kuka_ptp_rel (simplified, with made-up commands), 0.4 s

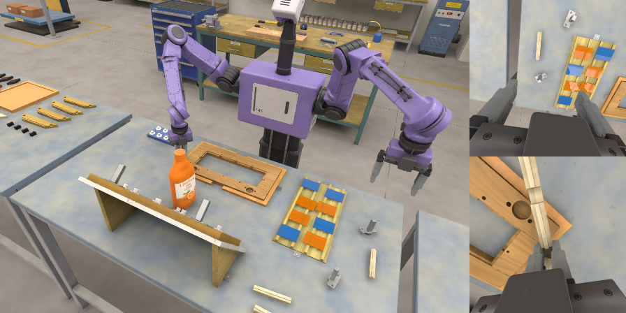R joints 157 48 5 129 -54 -58 6, 387 -307 68, 0 -1 -100, 79 -62 1, 16. L joints 151 -1 -44 78 50 -98 -13, 480 483 330, 0 0 -100, 0 -100 0, 94. Torso joints 801. Base. Camera 1219 345 865, -72 -34 -61, -45 89 4

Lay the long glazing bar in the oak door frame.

R: PTP_REL {A1 -8.70, A2 -10.46, A3 16.40, A4 6.21, A5 -1.42, A6 3.95, A7 3.05}
R: GRIP(0.0)
L: PTP_REL {A1 -0.01, A2 0.06, A3 0.00, A4 -0.16, A5 0.03, A6 -0.15, A7 0.10}
